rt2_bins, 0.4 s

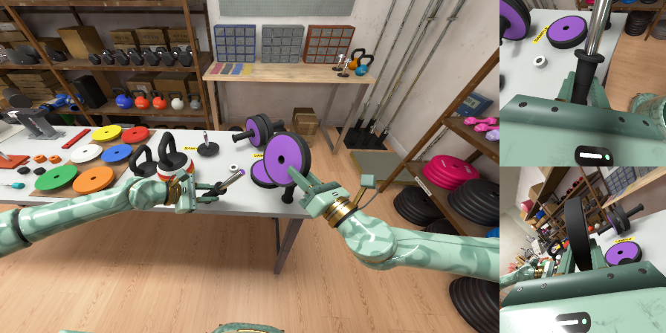R 454 -93 222, 82 57 2, 53 -76 -37, 26. L 478 149 71, 43 -73 -53, -90 -28 -35, 29. Base. Head 4 45. Camera 137 6 546, 71 5 -71, 7 -100 0

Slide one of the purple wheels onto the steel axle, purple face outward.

0 131 137 136 79 97 141 219 132 136 131 95 123 167 252 128 128 128 128 128
